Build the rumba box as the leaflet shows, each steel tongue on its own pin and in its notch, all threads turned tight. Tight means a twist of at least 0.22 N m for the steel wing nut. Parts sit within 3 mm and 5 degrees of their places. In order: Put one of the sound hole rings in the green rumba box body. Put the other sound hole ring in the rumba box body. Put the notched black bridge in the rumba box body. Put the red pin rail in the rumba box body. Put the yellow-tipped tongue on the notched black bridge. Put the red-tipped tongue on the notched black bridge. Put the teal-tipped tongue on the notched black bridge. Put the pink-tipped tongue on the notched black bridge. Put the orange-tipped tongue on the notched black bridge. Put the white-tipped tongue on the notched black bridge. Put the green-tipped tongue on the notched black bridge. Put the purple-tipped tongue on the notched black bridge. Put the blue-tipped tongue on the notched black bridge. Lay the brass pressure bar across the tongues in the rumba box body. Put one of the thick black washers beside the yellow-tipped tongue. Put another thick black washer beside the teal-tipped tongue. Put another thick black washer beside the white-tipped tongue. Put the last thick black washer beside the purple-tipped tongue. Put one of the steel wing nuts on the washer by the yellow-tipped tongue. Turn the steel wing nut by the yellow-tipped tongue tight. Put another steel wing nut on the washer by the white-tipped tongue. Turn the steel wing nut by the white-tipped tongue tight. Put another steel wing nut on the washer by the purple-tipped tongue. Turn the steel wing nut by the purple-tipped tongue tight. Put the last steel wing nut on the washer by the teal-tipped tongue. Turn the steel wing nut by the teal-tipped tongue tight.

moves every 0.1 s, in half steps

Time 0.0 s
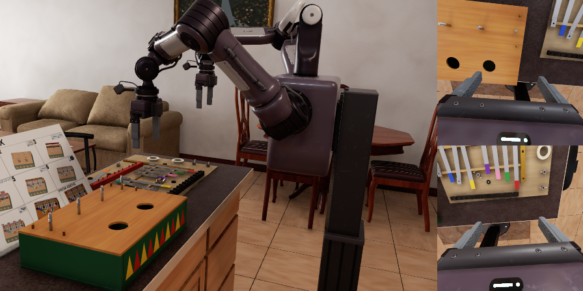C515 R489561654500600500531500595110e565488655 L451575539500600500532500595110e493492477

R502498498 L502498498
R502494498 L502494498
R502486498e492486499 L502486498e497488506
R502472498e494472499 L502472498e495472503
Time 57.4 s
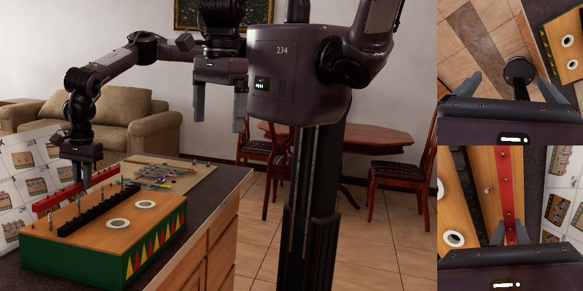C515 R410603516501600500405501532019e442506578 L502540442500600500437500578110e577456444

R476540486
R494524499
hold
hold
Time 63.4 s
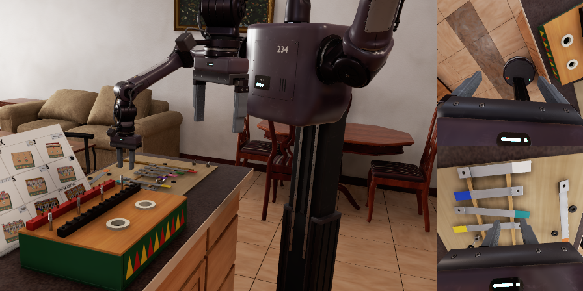C515 R417621623501600500405500532038e474509647 L502540442500600500437500578110e577456443

R491522563
R497510534
hold
hold
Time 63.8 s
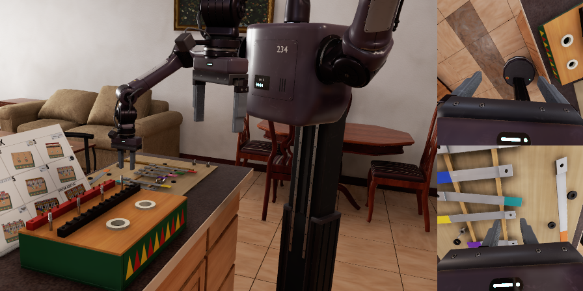C515 R416624632500600500405500532038e473509647 L502540442500600500437500578110e577456443

hold
hold
R502498500
hold
R502500498
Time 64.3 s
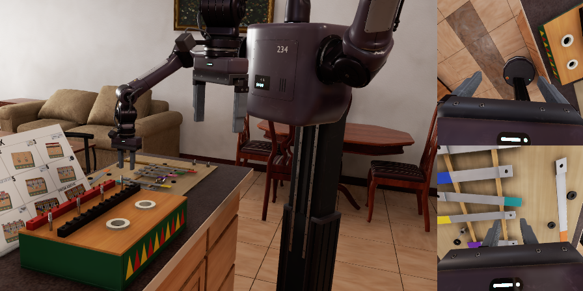C515 R416624632500600500405500532038e473509647 L502540442500600500437500578110e577456443

hold
R502498498
hold
hold
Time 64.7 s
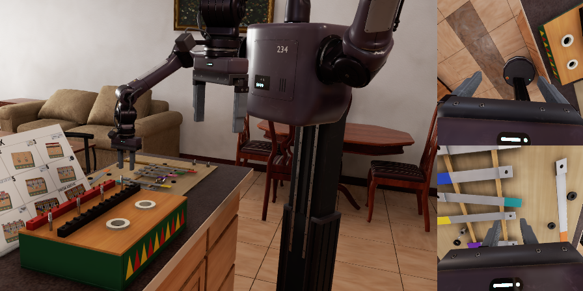C515 R415624631500600500405500532038e473509647 L502540442500600500437500578110e577456443

R502516500
R502534498
R502542498
R502540500
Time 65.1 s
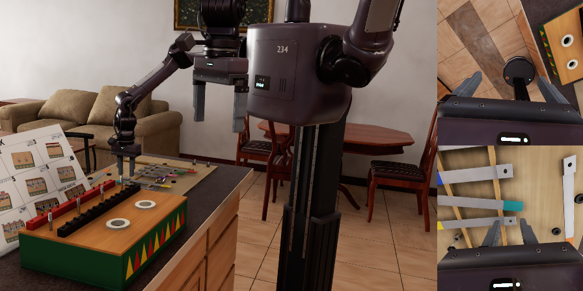C515 R415632631500600500405500532038e469510644 L502540442500600500437500578110e577456443

R504526501
R504510499
hold
hold
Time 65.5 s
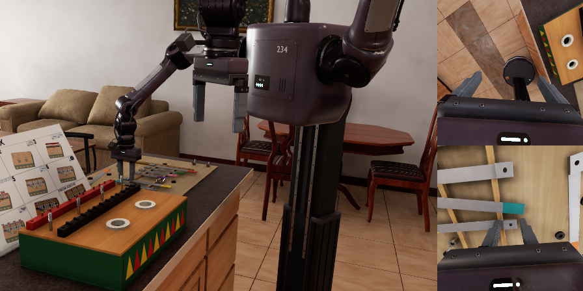C515 R415635631500600500405500532038e467510642 L502540442500600500437500578110e577456443

R502498500500500502462
R502498500
hold
hold
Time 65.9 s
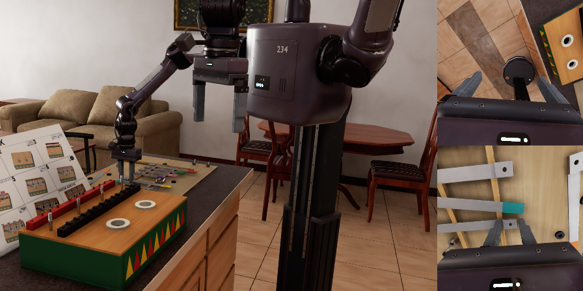C515 R415635631500600500405500532027e467510642 L502540442500600500437500578110e577456443

hold
hold
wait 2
R505474497
R506452489
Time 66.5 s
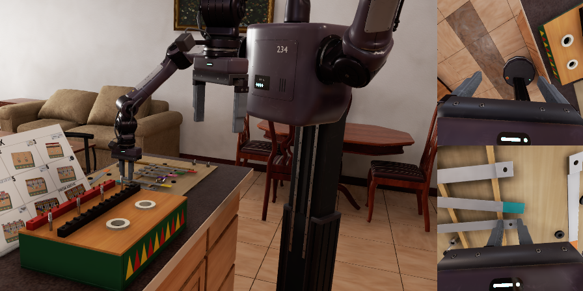C515 R415633631499600500405499532026e468510643 L501540442500600500437500578110e577456443

R514446462
R521448430
R525450411
R526454405
